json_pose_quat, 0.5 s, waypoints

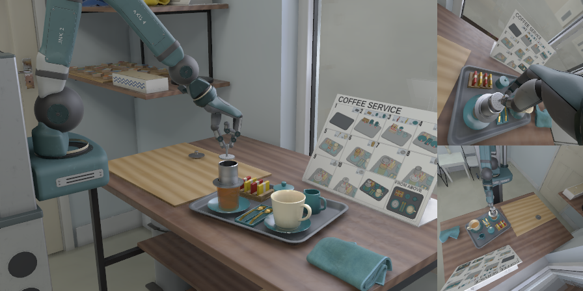R 459 -135 195, 0 0 -100, 93 -36 0, 1, tips 15 35 124, 16 56 125, 7 45 63. Base. Camera -287 -1201 586, 53 79 -29, 83 -56 -2
{"arm": {"position": [0.459, -0.135, 0.195], "rotation": [0.002, -0.824, -0.566, 0.000], "gripper": 0.001, "thumb": [0.015, 0.035, 0.124], "index": [0.016, 0.056, 0.125], "middle": [0.007, 0.045, 0.063]}, "base": [0.000, 0.000, 0.000]}

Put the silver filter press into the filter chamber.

{"arm": {"position": [0.459, -0.139, 0.194], "rotation": [0.000, -0.825, -0.565, 0.002], "thumb": [0.017, 0.046, 0.120], "index": [0.018, 0.046, 0.121]}, "base": [0.000, 0.000, 0.001]}
